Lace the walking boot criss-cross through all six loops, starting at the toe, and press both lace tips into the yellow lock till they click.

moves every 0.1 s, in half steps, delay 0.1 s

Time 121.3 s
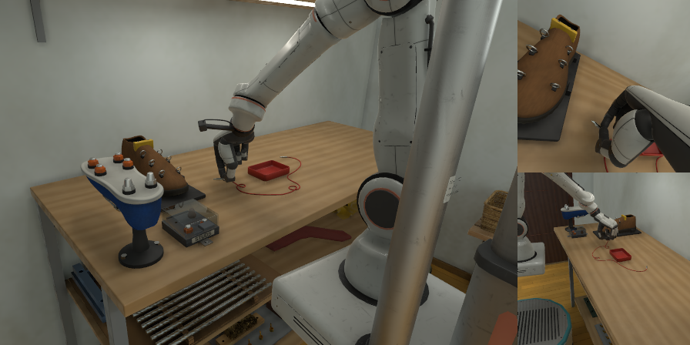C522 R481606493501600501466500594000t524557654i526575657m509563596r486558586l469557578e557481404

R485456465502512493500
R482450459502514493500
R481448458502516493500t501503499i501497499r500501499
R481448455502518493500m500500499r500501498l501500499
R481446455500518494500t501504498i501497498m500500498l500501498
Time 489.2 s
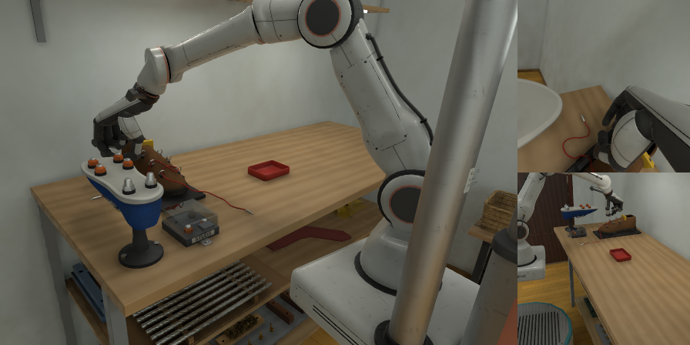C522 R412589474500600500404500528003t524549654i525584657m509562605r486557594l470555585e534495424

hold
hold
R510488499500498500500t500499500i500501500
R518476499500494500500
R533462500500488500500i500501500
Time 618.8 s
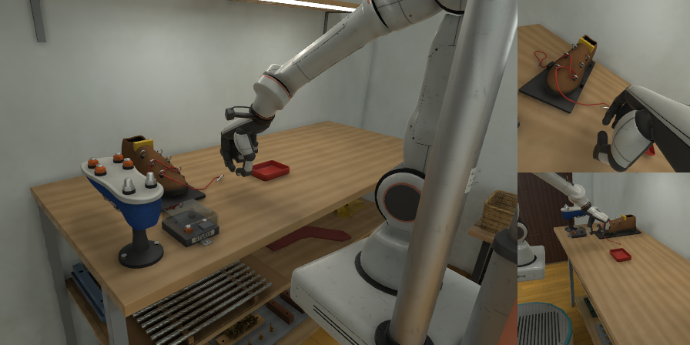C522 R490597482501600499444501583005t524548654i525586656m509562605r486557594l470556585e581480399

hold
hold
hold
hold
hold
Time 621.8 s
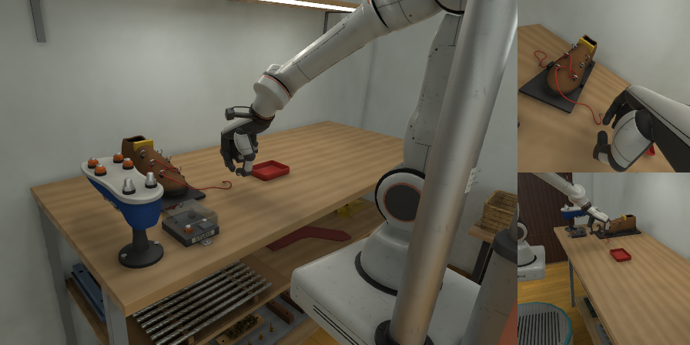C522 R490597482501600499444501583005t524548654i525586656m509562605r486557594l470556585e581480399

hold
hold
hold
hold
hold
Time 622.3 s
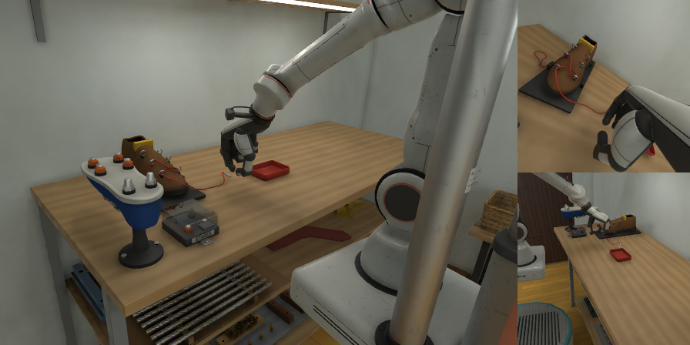C522 R490597482501600499444501583005t524548654i525586656m509562605r486557594l470556585e581480399

hold
hold
hold
hold
hold
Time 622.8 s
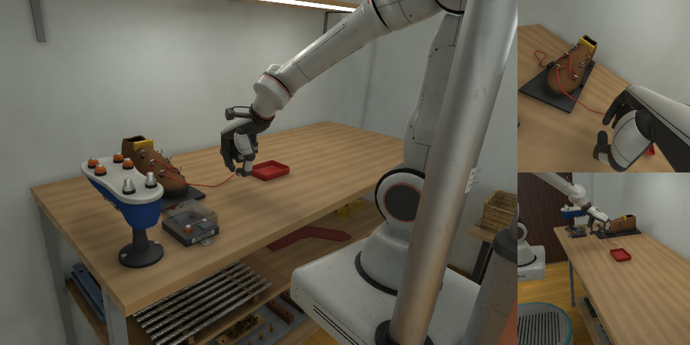C522 R490597482501600499444501583005t524548654i525586656m509562605r486557594l470556585e581480399

hold
hold
hold
hold
hold
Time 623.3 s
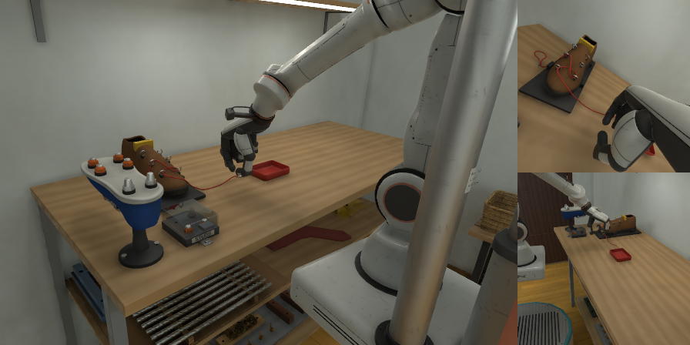C522 R490597482501600499444501583005t524548654i525586656m509562605r486557594l470556585e581480399

hold
hold
hold
hold
hold
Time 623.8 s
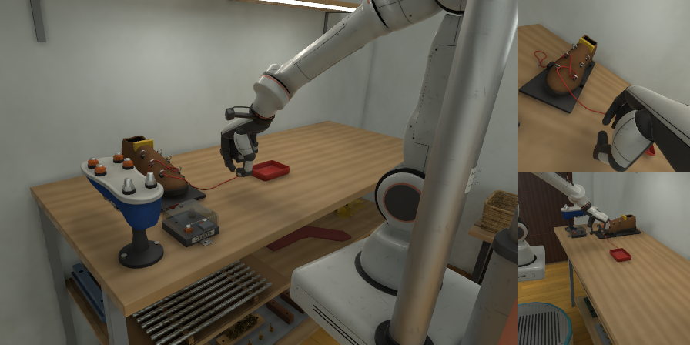C522 R490597482501600499444501583005t524548654i525586656m509562605r486557594l470556585e581480399

hold
hold
hold
hold
hold
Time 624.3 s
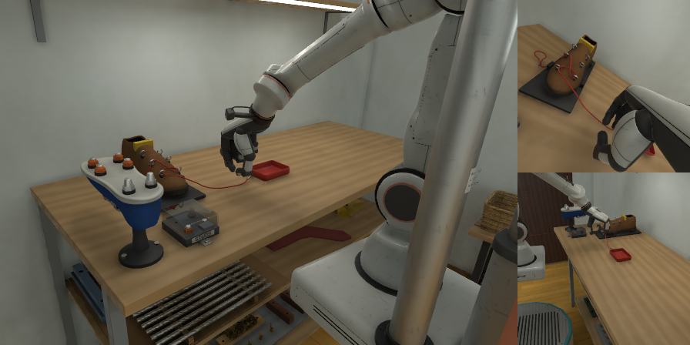C522 R490597482501600499444501583005t524548654i525586656m509562605r486557594l470556585e581480399

hold
hold
hold
hold
hold
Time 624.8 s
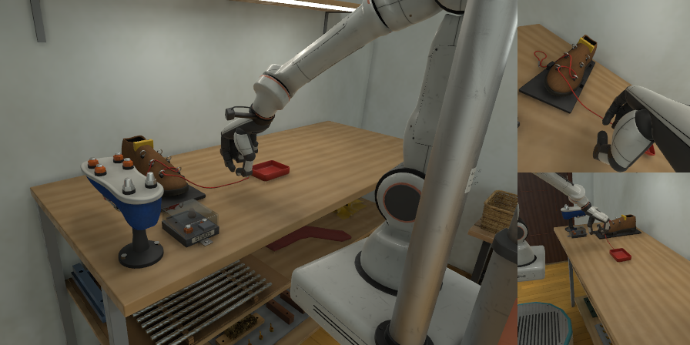C522 R490597482501600499444501583005t524548654i525586656m509562605r486557594l470556585e581480399

hold
hold
hold
hold
hold
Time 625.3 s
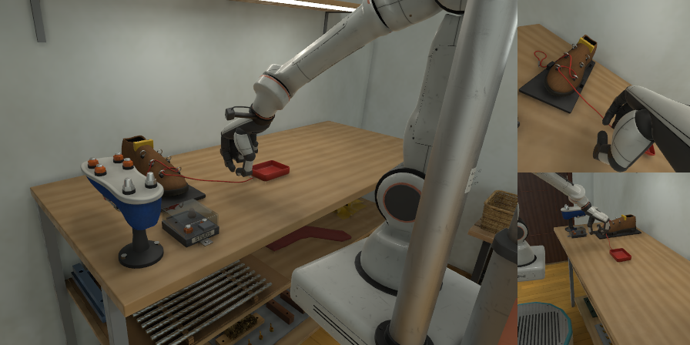C522 R490597482501600499444501583005t524548654i525586656m509562605r486557594l470556585e581480399

hold
hold
hold
hold
hold
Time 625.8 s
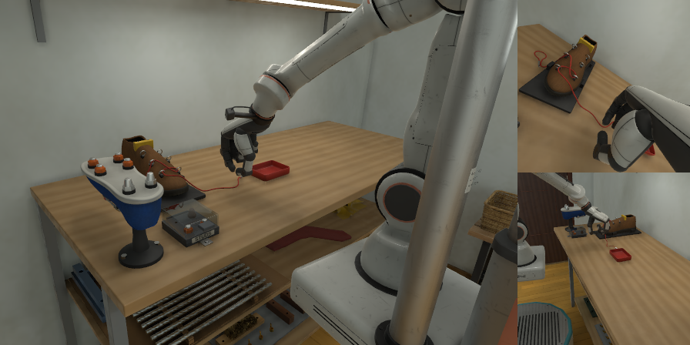C522 R490597482501600499444501583005t524548654i525586656m509562605r486557594l470556585e581480399

hold
hold
hold
hold
hold
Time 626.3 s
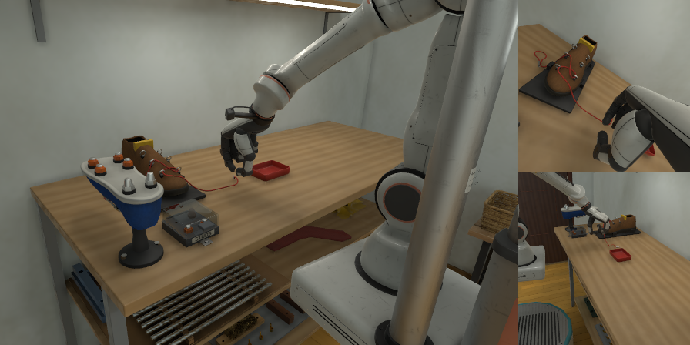C522 R490597482501600499444501583005t524548654i525586656m509562605r486557594l470556585e581480399

hold
hold
hold
hold
hold
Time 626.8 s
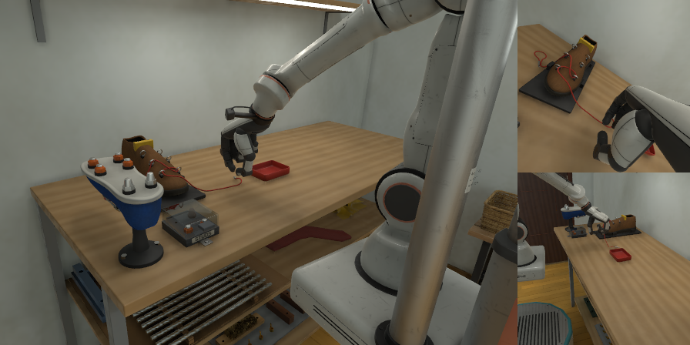C522 R490597482501600499444501583005t524548654i525586656m509562605r486557594l470556585e581480399

hold
hold
hold
hold
hold
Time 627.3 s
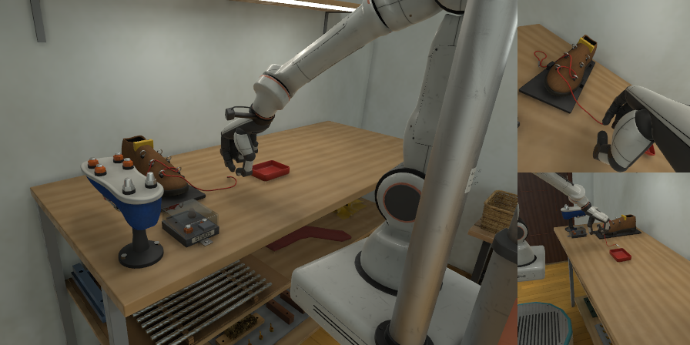C522 R490597482501600499444501583005t524548654i525586656m509562605r486557594l470556585e581480399

hold
hold
hold
hold
hold
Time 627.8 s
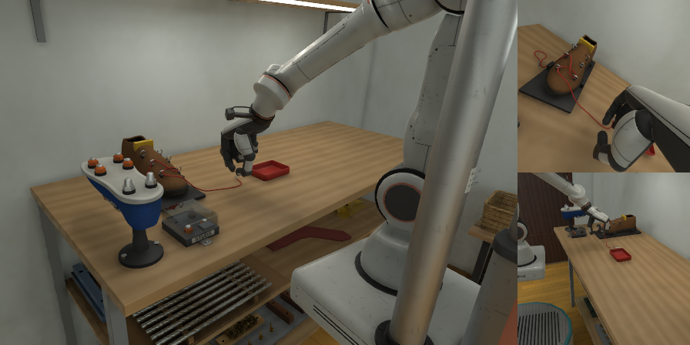C522 R490597482501600499444501583005t524548654i525586656m509562605r486557594l470556585e581480399

hold
hold
hold
hold
hold
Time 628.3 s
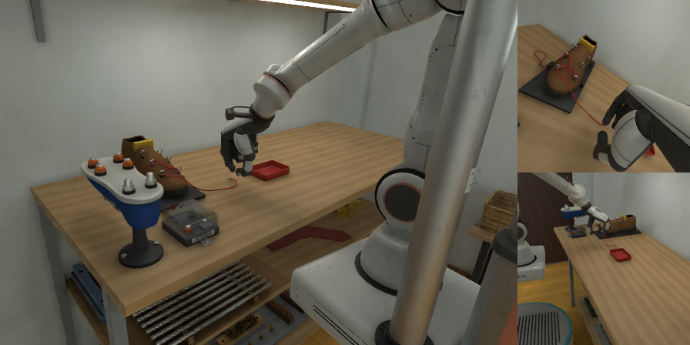C522 R490597482501600499444501583005t524548654i525586656m509562605r486557594l470556585e581480399

hold
hold
hold
hold
hold
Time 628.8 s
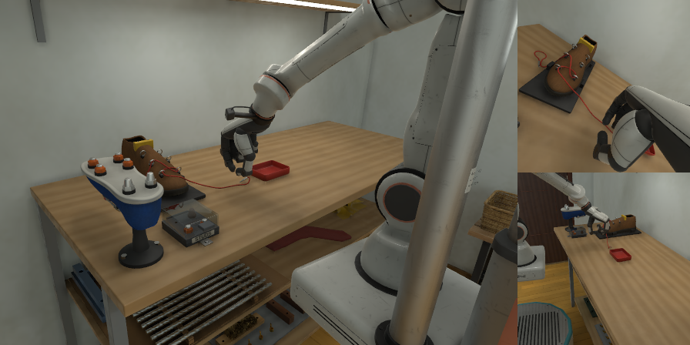C522 R490597482501600499444501583005t524548654i525586656m509562605r486557594l470556585e581480399

hold
hold
hold
hold
hold
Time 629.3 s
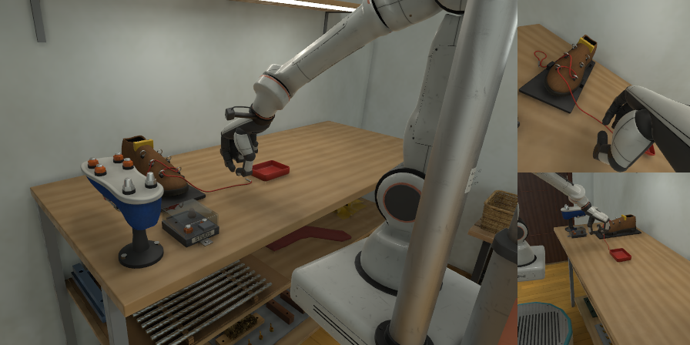C522 R490597482501600499444501583005t524548654i525586656m509562605r486557594l470556585e581480399

hold
hold
hold
hold
hold
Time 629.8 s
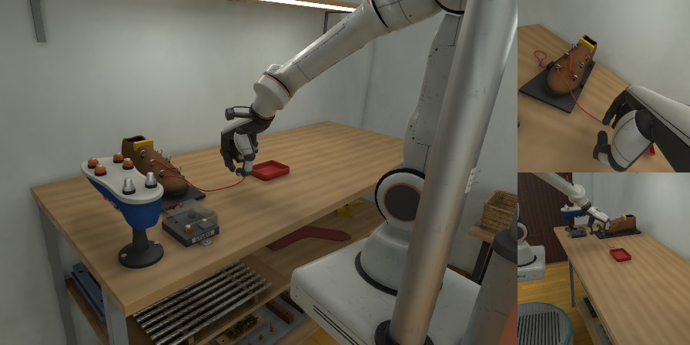C522 R490597482501600499444501583005t524548654i525586656m509562605r486557594l470556585e581480399

hold
hold
hold
hold
hold
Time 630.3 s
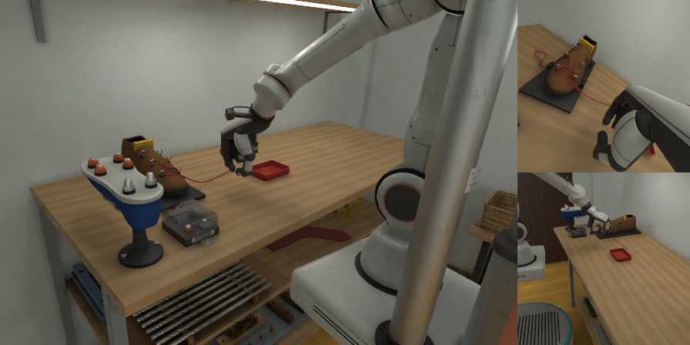C522 R490597482501600499444501583005t524548654i525586656m509562605r486557594l470556585e581480399

hold
hold
hold
hold
hold
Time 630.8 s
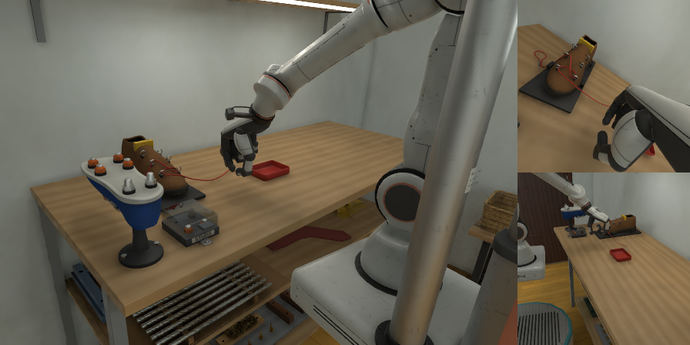C522 R490597482501600499444501583005t524548654i525586656m509562605r486557594l470556585e581480399

hold
hold
hold
hold
hold
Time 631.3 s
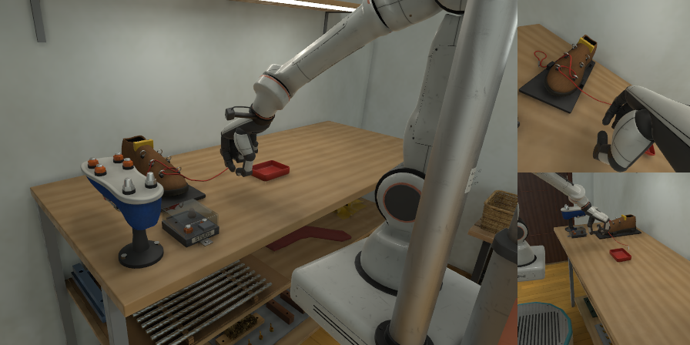C522 R490597482501600499444501583005t524548654i525586656m509562605r486557594l470556585e581480399

hold
hold
hold
hold
hold
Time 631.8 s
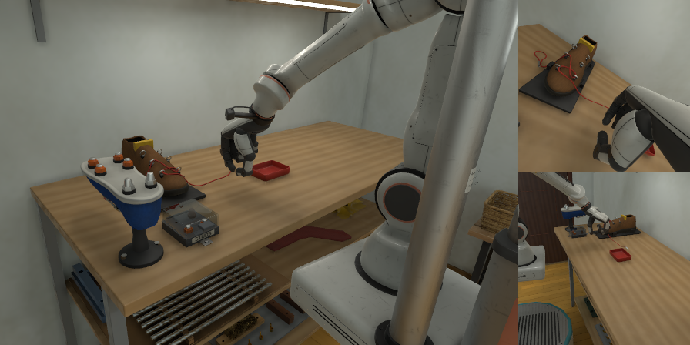C522 R490597482501600499444501583005t524548654i525586656m509562605r486557594l470556585e581480399

hold
hold
hold
hold
hold
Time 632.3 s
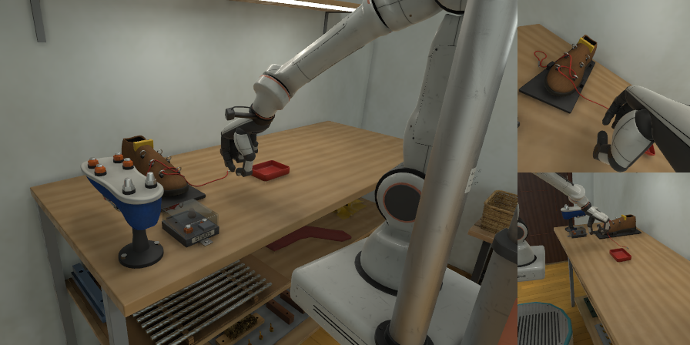C522 R490597482501600499444501583005t524548654i525586656m509562605r486557594l470556585e581480399

hold
hold
R501498513
R499496528501496501500
R496496549501494501500
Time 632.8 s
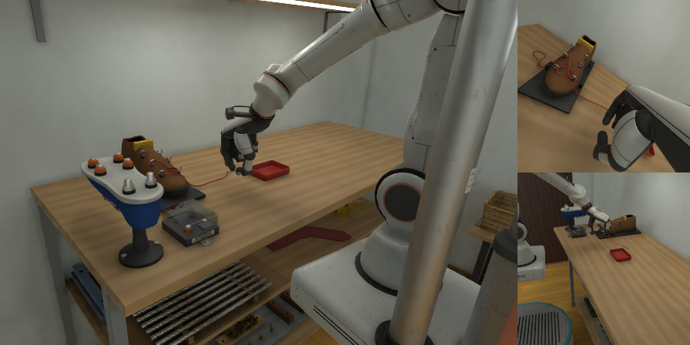C522 R489597484501600499443501582005t524548654i525586656m509562605r486557594l470556585e579480400

R494494568501492501500
R492492580500490500500
R490492584501490501500
R493496582503492503500
R496502576504492502500
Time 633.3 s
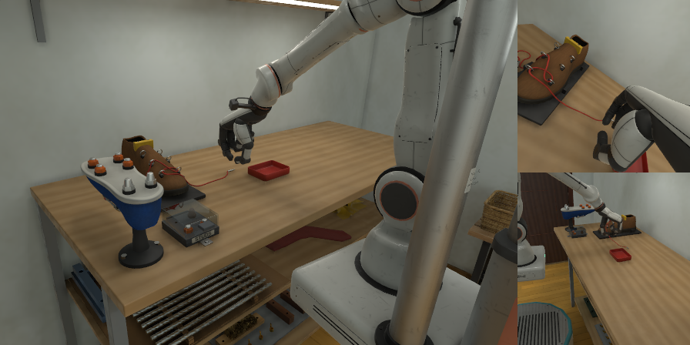C522 R487596505501600499436501577005t524548654i525586656m509562605r486557594l470556585e569481412

R498510569503492500500
R498518561501494501500
R500524554501496501500
R502526550501496501500
R501526537
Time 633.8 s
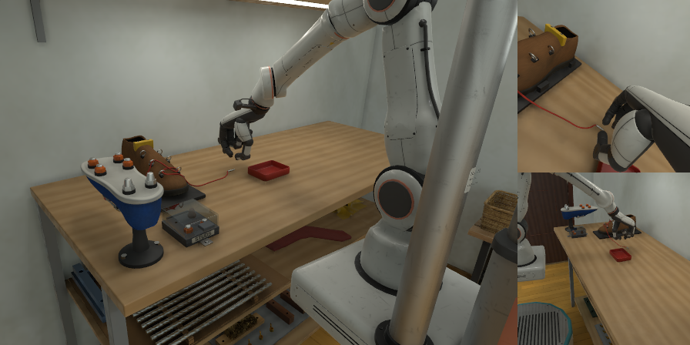C522 R486601522501600499432501573005t524548654i525586656m509562605r486557594l470556585e562485426

R502524526504498502500
R502518511
R503512503
hold
hold
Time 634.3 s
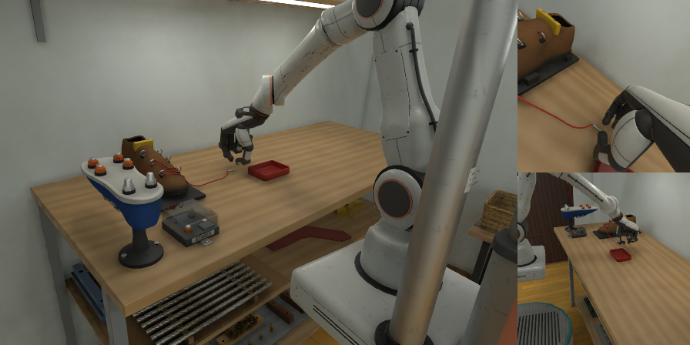C522 R486606526500600500431500572005t524548654i525586656m509562605r486557594l470556585e560487430

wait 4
R500498497
hold
hold
hold
R500504503
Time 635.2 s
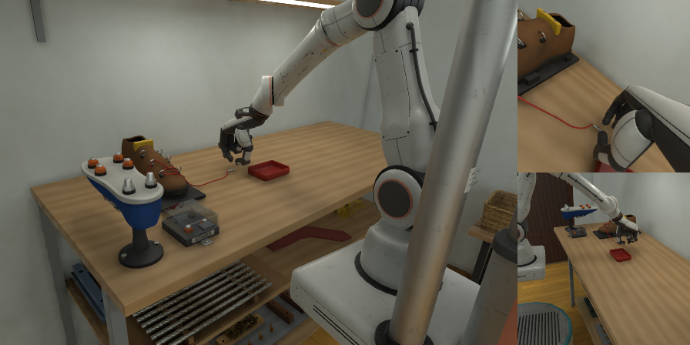C522 R486606526500600501431500572005t524548654i525586656m509562605r486557594l470556585e560487430

R497512506499502501500
R492522510499504501500
R488528511500504500500
R491528508
R496522504500502500500
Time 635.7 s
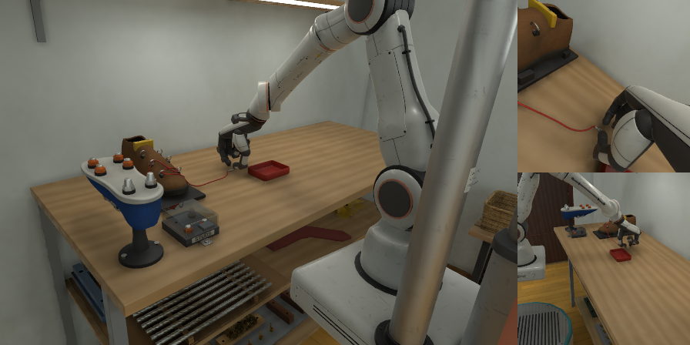C522 R484612528500600500432500574005t524548654i525586656m509562605r486557594l470556585e556489435

R499514501
R500508500
hold
hold
Ri500500501
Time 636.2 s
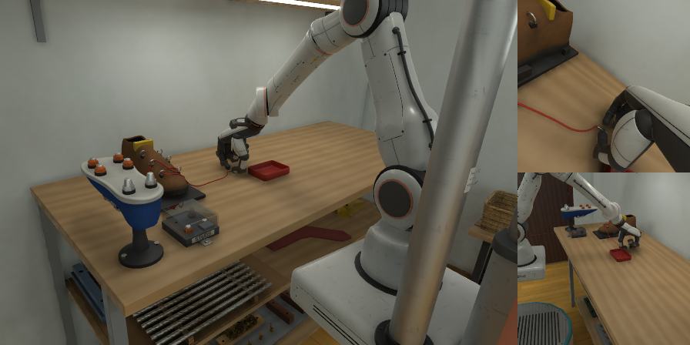C522 R483615529500600500433500574004t524548654i526585656m509562605r486557594l470556585e555490436

R501500499
Rt500504500i500496501
hold
Rt500504500i500495500
Rt500503500i501495500
Rt500503500i501495500
Rt500503500i500496500
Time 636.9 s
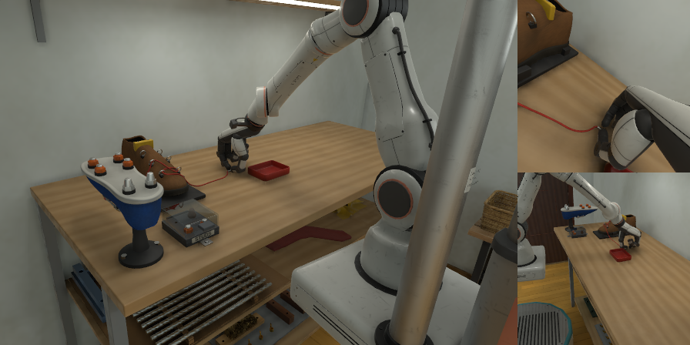C522 R483614529500600500433500574000t525553654i526579656m509562605r486557594l470556585e555490436

Rt500504500i500496500
Rt500504500
Rt500500499i500499500
Rt500501498i500498498m500500497r500501497l501500498
R502494496t500502498i500497498m500499495r500500496l501500496
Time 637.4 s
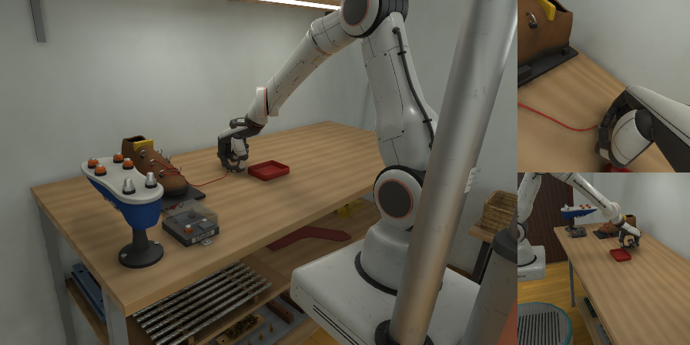C522 R483614529500600500433500574000t524555655i526577656m509562605r486557594l470556584e555490436

R499482490t500503499r500500496
R496470487m500500495r500500496l501501496
R495468486m500500495r500500496l501501496
R495476488m500500496r500501496
R499488493m500500496r500501496l500501497
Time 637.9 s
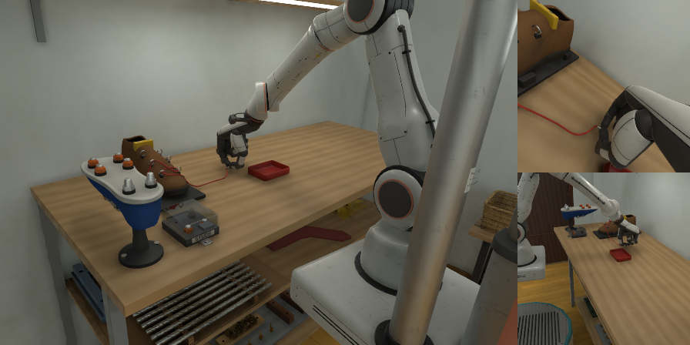C522 R482609526500600500433500574000t524555654i526576656m509561597r486557587l470557578e557488432

hold
Rm500501497r499501497l500501498
hold
R502498496500502500500
R503496489499508499500m500501499r500502499l500500499
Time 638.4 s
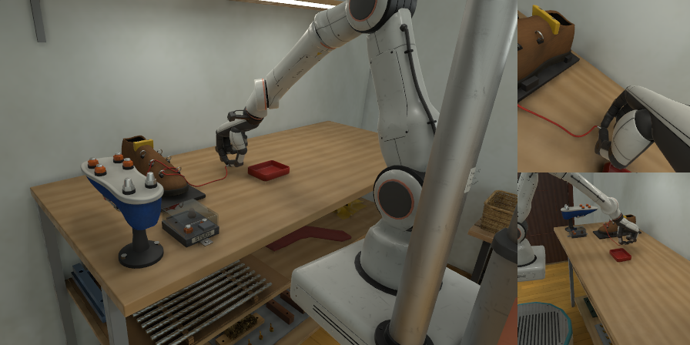C522 R482608526500600500433500574000t524555654i526576656m509562592r486558583l469558575e557488432

R505494476496514498500
R509490465494520497500
R509490459494522497500
R511488455497524497500
R511488452500526497500
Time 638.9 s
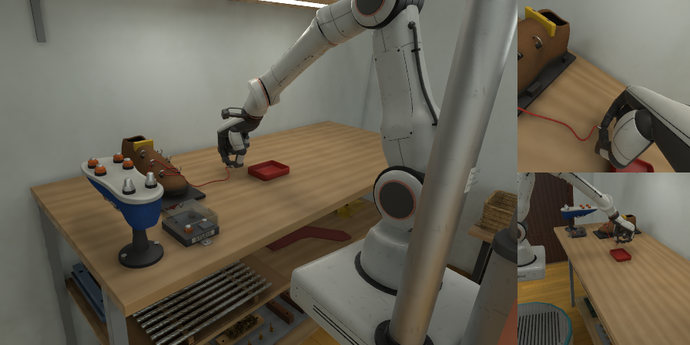C522 R484607517501600496446504584000t524555654i526576656m509563592r486560582l469558574e560485424

R511486450503526497500
R511490447504526499500
R514492444506530500500
R517496441506534500500
R520502433503542500500
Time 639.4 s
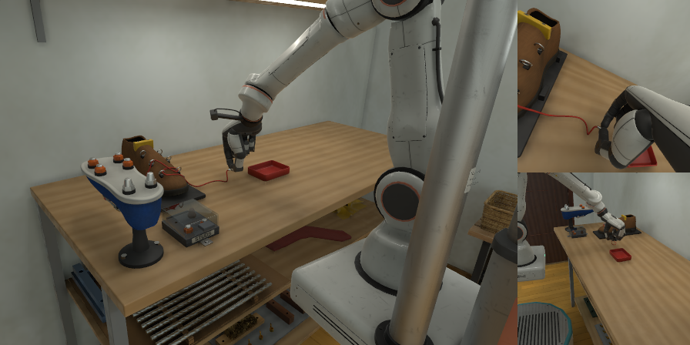C522 R487604503500600500471500596000t524555654i526576656m509563592r486560582l469558574e565482413

R522506426499550499500
R525508423499554499500
R525510423499554499500
R525514429497548497500
R522516434494544497500
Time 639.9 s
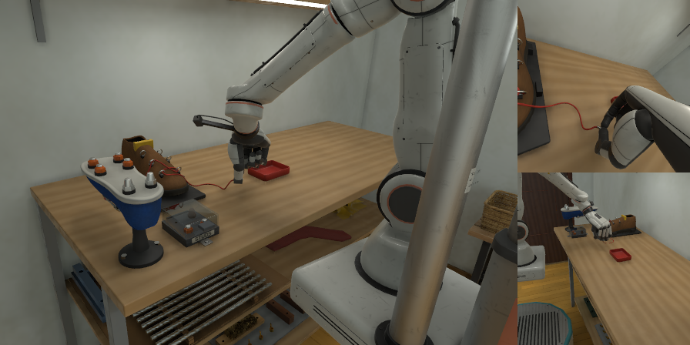C522 R493605484499600502518498598000t524555654i526576656m509563592r486560582l469558574e566481408

R521518440494540497500
R520518447494536497500
R519520453496532498500
R519520456496530498500
R519520461496522498500
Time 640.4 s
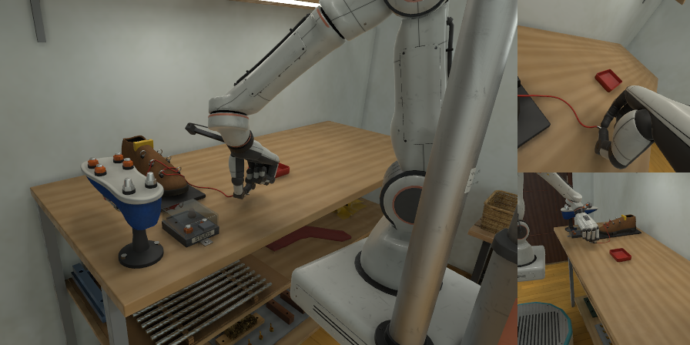C522 R498610469499600502551499586000t524555654i526576656m509563592r486560582l469558574e561482408

R517516471496514498500
R516514482
R513512488
R512510492
R509506495
